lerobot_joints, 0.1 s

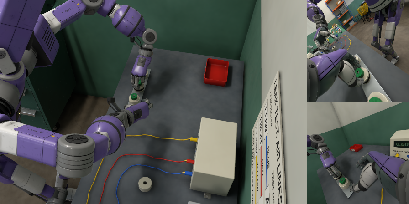R joints 127 21 -129 108 164 17 -1, 467 124 935, -24 73 -64, 95 31 0, 57, tips 15 11 124, 24 83 126, 6 83 125, -10 40 67. L joints -52 123 44 77 -32 66 64, 457 322 858, 1 -1 -100, 29 96 -1, 36, tips 15 -21 124, 23 -72 126, 5 -72 126, -10 -42 59. Torso joints 424. Base. Camera 590 -684 1937, -4 64 -77, 100 7 0
{"right_j1.pos": 126.7, "right_j2.pos": 21.4, "right_j3.pos": -129.4, "right_j4.pos": 107.8, "right_j5.pos": 164.3, "right_j6.pos": 17.4, "right_j7.pos": -1.4, "right_grip.pos": 60, "right_thumb_x.pos": 14.9, "right_thumb_y.pos": 10.6, "right_thumb_z.pos": 124.5, "right_index_x.pos": 23.8, "right_index_y.pos": 82.9, "right_index_z.pos": 125.6, "right_middle_x.pos": 6.0, "right_middle_y.pos": 83.2, "right_middle_z.pos": 125.2, "right_ring_x.pos": -10.0, "right_ring_y.pos": 40.3, "right_ring_z.pos": 66.5, "left_j1.pos": -51.6, "left_j2.pos": 123.1, "left_j3.pos": 43.5, "left_j4.pos": 76.6, "left_j5.pos": -31.5, "left_j6.pos": 66.3, "left_j7.pos": 64.3, "left_grip.pos": 37, "left_thumb_x.pos": 15.0, "left_thumb_y.pos": -21.5, "left_thumb_z.pos": 124.3, "left_index_x.pos": 23.2, "left_index_y.pos": -72.3, "left_index_z.pos": 125.8, "left_middle_x.pos": 5.5, "left_middle_y.pos": -72.1, "left_middle_z.pos": 125.7, "left_ring_x.pos": -9.8, "left_ring_y.pos": -41.5, "left_ring_z.pos": 59.1, "t1.pos": 423.9, "forward.pos": 0.0, "left.pos": 0.0, "turn_left.pos": 0.0}

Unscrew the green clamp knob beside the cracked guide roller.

{"right_j1.pos": 127.1, "right_j2.pos": 21.5, "right_j3.pos": -129.4, "right_j4.pos": 108.0, "right_j5.pos": 164.5, "right_j6.pos": 17.3, "right_j7.pos": -1.4, "right_grip.pos": 60, "right_thumb_x.pos": 15.0, "right_thumb_y.pos": 10.3, "right_thumb_z.pos": 124.5, "right_index_x.pos": 23.7, "right_index_y.pos": 83.1, "right_index_z.pos": 125.6, "right_middle_x.pos": 6.0, "right_middle_y.pos": 83.6, "right_middle_z.pos": 125.3, "right_ring_x.pos": -10.0, "right_ring_y.pos": 40.3, "right_ring_z.pos": 66.6, "left_j1.pos": -54.8, "left_j2.pos": 131.8, "left_j3.pos": 45.5, "left_j4.pos": 68.7, "left_j5.pos": -37.1, "left_j6.pos": 81.2, "left_j7.pos": 45.7, "left_grip.pos": 38, "left_thumb_x.pos": 15.2, "left_thumb_y.pos": -21.5, "left_thumb_z.pos": 124.3, "left_index_x.pos": 23.4, "left_index_y.pos": -71.8, "left_index_z.pos": 125.7, "left_middle_x.pos": 6.5, "left_middle_y.pos": -71.9, "left_middle_z.pos": 125.7, "left_ring_x.pos": -9.8, "left_ring_y.pos": -40.0, "left_ring_z.pos": 64.6, "t1.pos": 422.5, "forward.pos": -0.1, "left.pos": 0.0, "turn_left.pos": 0.0}
